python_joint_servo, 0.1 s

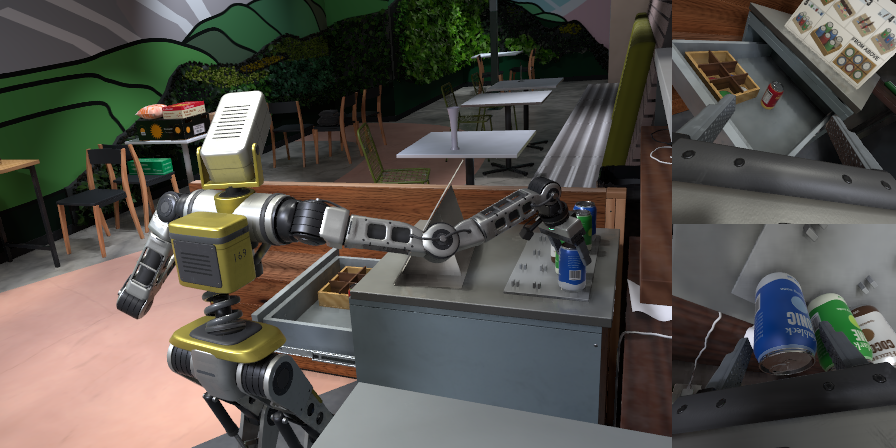R joints 54 60 0 43 36 -83 -6, 459 -726 343, 36 -26 -89, 58 81 0, 81. L joints -26 24 32 134 92 -70 145, 337 230 321, 60 -73 -33, -69 -68 25, 110. Torso joints 369. Base. Camera -1054 -1004 950, 80 52 -31, 52 -85 -10
right.servo_j([0.941, 1.040, -0.003, 0.751, 0.622, -1.448, -0.106])
right.gripper.move(0.081)
left.servo_j([-0.451, 0.417, 0.555, 2.347, 1.609, -1.217, 2.524])
left.gripper.move(0.110)
torso.move(0.369)
base.move(0.000, 0.000, 0.000)

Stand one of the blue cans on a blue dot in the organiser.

right.servo_j([0.954, 1.032, -0.011, 0.726, 0.614, -1.428, -0.114])
